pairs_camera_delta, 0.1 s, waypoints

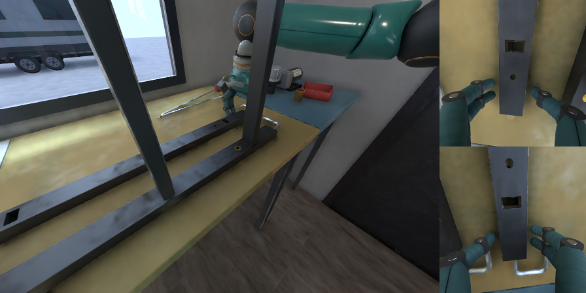R 63 -99 480, -1 70 72, -64 -55 53, 58, tips 0 -38 146, 12 37 147, -12 37 146. L -546 232 81, -10 75 66, 65 55 -53, 58, tips 0 38 145, 12 -37 147, -12 -37 147. Base. Head -40 40. Camera 253, 0 -77 -64

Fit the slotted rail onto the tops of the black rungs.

R: position x=+0 y=-1 z=-1 rotation rx=-0.4 ry=-0.1 rz=-0.7 grip=-14 thumb thumb_x=+0 thumb_y=+8 thumb_z=+0 index index_x=+0 index_y=-8 index_z=+0 middle middle_x=+0 middle_y=-8 middle_z=+0 | L: position x=+0 y=-1 z=-1 rotation rx=+0.2 ry=-0.5 rz=-0.3 grip=-15 thumb thumb_x=+0 thumb_y=-8 thumb_z=+0 index index_x=+0 index_y=+8 index_z=+0 middle middle_x=+0 middle_y=+8 middle_z=+0 | base forward=+0 left=+0 turn_left=+0.0 | head pan=+0.4 tilt=+0.2
